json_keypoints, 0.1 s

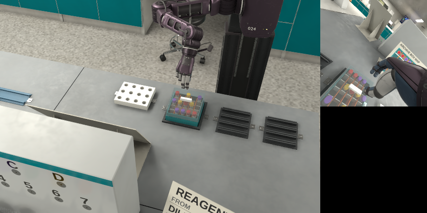R 494 -314 183, 4 0 -100, 97 -22 4, 34, tips 13 16 104, 20 63 105, 5 63 105, -8 33 56, -18 33 50. Base. Camera 1581 -300 1158, -69 -8 -72, -11 99 -1
{"arm": {"points": [488.9, -313.9, 303.4, 467.7, -307.9, 182.3, 520.5, -319.9, 184.6], "thumb": [13.0, 15.9, 104.1], "index": [19.9, 62.8, 105.4], "middle": [5.2, 62.6, 105.4], "ring": [-8.4, 33.5, 55.7], "little": [-17.7, 33.0, 49.8]}, "base": [0.0, 0.0, 0.000]}

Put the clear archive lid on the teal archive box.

{"done": true}
